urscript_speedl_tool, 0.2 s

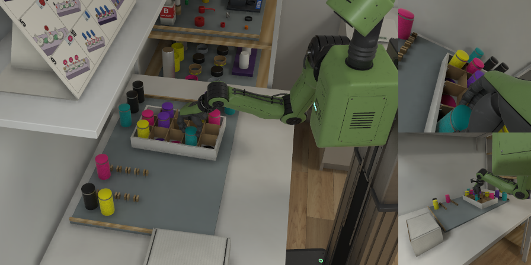R -28 1188 1362, 3 100 1, -84 2 55, 37, tips 15 17 125, 23 70 125, 6 69 125, -11 43 56. Base. Camera 1293, 0 66 75, 100 0 0

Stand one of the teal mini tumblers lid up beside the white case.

speedl(in_tool([0.001, -0.001, 0.007, 0.00, 0.00, 0.00]), a=5)
rq_move(196)
set_thumb([0.000, 0.000, 0.000])
set_index([0.000, 0.000, 0.000])
set_middle([0.000, 0.000, 0.000])
set_ring([0.000, 0.000, 0.000])
set_base([0.000, 0.000, 0.00])
